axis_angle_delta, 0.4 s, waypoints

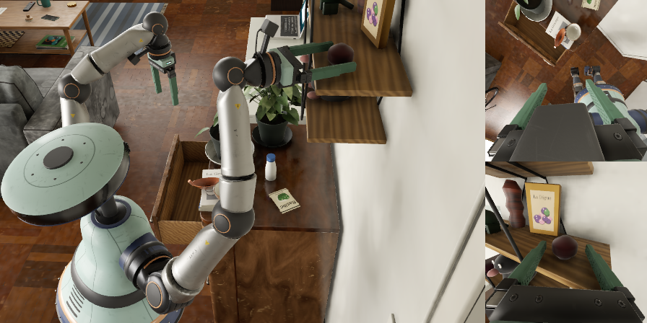R 473 -320 1670, 94 -35 -5, -35 -94 -1, 80. L 382 232 1353, 0 0 -100, 0 -100 0, 80. Camera -210 -835 2139, 48 58 -67, 75 -66 -3

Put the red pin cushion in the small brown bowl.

right position: 0.0 0.0 0.0; rotation: -0.57 -0.82 0.02 0.1; gripper: 7.7
left position: 0.0 0.0 0.0
